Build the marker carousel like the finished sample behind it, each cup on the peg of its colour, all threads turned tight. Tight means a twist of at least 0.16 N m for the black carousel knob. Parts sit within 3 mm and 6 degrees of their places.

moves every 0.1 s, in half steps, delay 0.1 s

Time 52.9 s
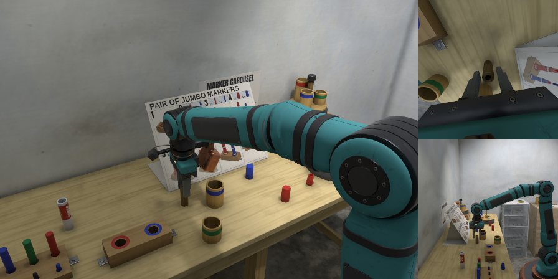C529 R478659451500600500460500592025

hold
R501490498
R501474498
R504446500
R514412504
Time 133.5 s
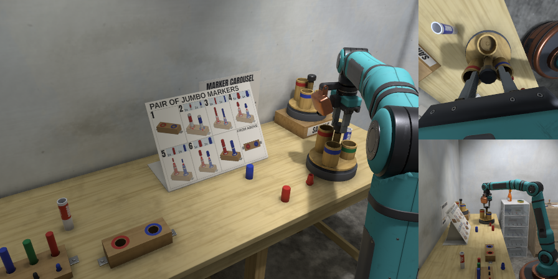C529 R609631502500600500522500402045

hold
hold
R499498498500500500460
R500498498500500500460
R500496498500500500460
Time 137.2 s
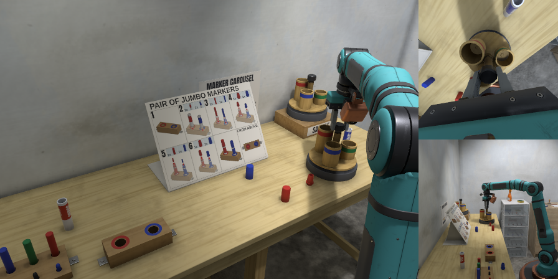C529 R609631502500600500600500499035

R500496498500500500500
hold
hold
hold
R500496498500500500500
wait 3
R500496498500500500510
hold
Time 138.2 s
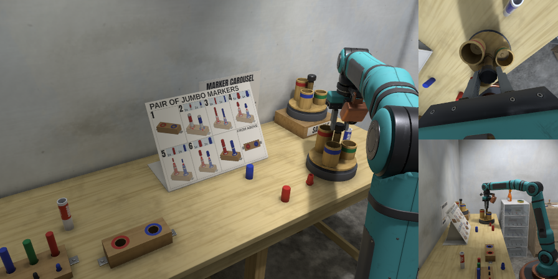C529 R609631502500600500600500499038

R500498496500498500500
R500498496502472498500
R498498498502430498500
R498496498502390500500
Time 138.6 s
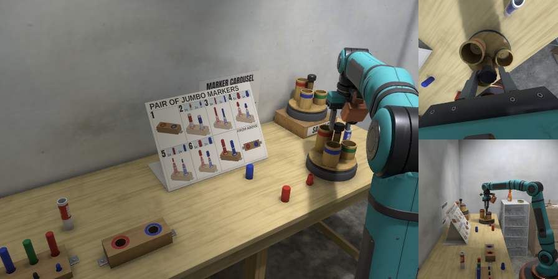C529 R609631502500600500600500504045

R498496500500364500500
R499496498500354500500
R499498497500348500500
R500498497500348500500
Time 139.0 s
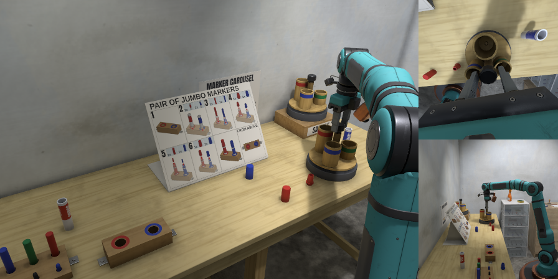C529 R609631502500600500573500568045

R500498497500346500500
R499496498502346499500
R499496498502346499500
R500496496502346500500
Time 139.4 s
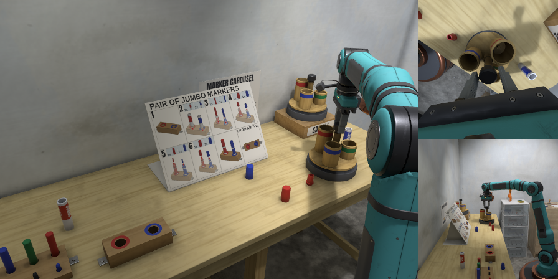C529 R609631502500600500499500600045

R500496496500348500500
R499498497500348500500
R499496497500346500500
R499498499500346500500
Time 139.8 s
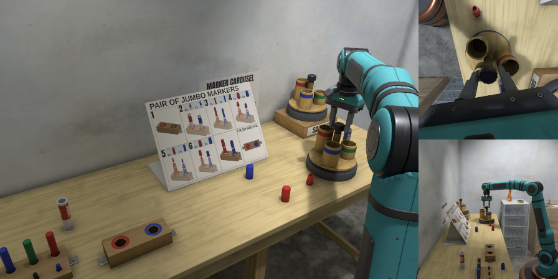C529 R609631502500600500426500567045

R500496497502346499500
R499498498502346499500
R499496496500346500500
R500496496500346500500
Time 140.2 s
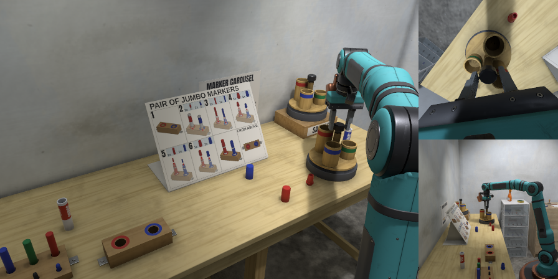C529 R609631502500600500400500490045

R500496498500348500500
R501498498500348500500
R500498497500346500500
R500498497500346500500
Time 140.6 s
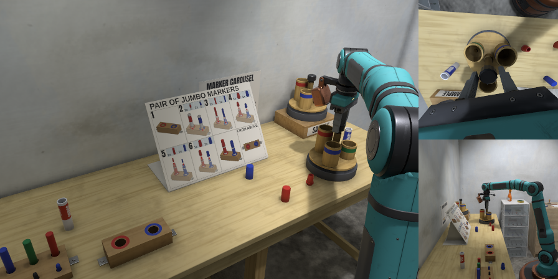C529 R609631502500600500439500420045

R498496497500346500500
R499496498500368500500
R500496498500410500500
hold
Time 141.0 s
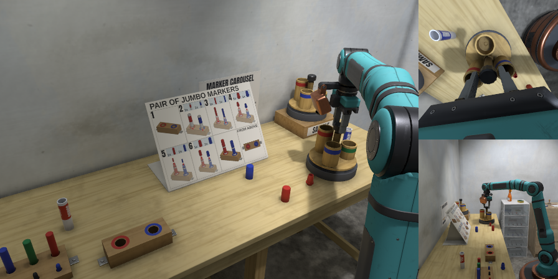C529 R609631502500600501514501401045

hold
hold
hold
R499498496500500500460
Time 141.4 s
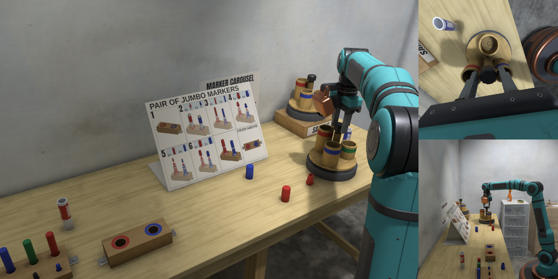C529 R609631502500600500527500404045

R499498496500500500460
R499496498500500500460
R499496498500500500490
R499496498500506500490
R499496498500540500490
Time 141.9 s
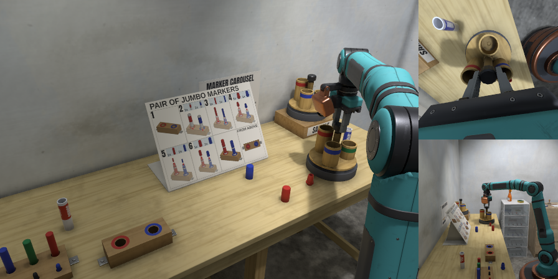C529 R609631502500600500527500404034

R499496498500584500500
R499496498500622500500
R498496498500640500500
R500496496500646500500
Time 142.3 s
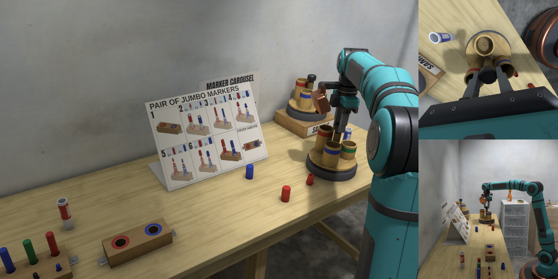C529 R609631502500600500494500400034

R499496496500648500500
R498496496500648500500
R499496498500648500500
R500496497500648500500
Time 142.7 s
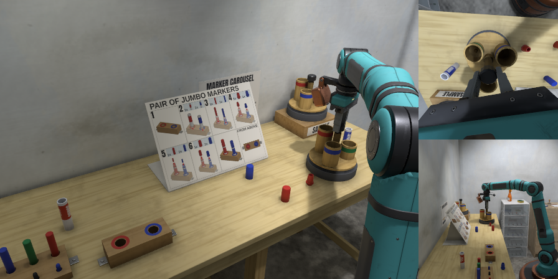C529 R609631502500600500424500435034

R499496497502648501500
R499496497502648501500
R498496498502648500500
R500496498500648500500
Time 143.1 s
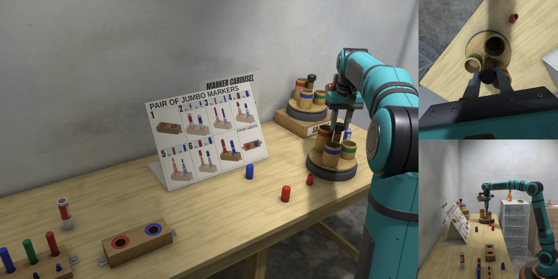C529 R609631502500600500400500508034

R499496498501648502500
R499498498501648502500
R499498498503648500500
R500498497502648501500
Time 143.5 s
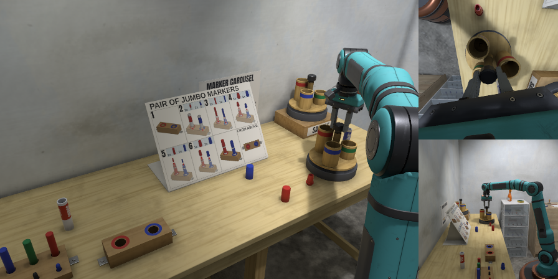C529 R609631502500600500437500577034

R499498497502648501500
R499498498502648501500
R498498498502646500500
R500498498502622500500
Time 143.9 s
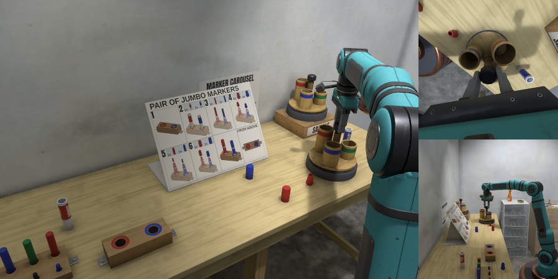C529 R609631502500600500511500599034

R499496498502594499500
R499496498502570499500
R500496497502558499500
R500496497502554499500
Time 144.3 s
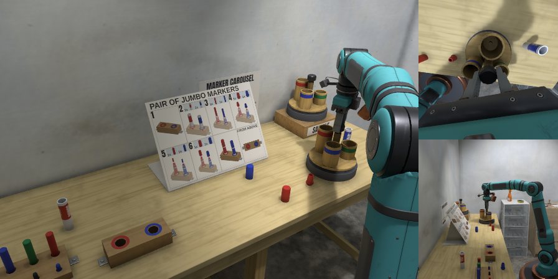C529 R609631502500600500564500576034

R500496497501552499500
R500496497501552498500
R500496497501552498500
R499496497501552498500
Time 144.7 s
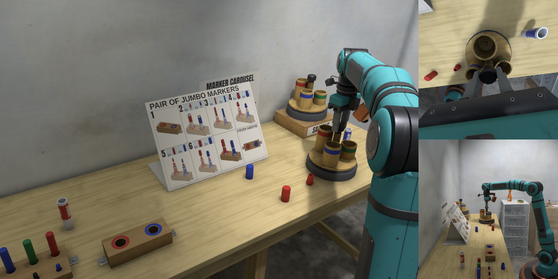C529 R609632502500600500584500555034

R499496497501550498500
R499496497501542498500
R499496497502532501500
R499496497500490500500
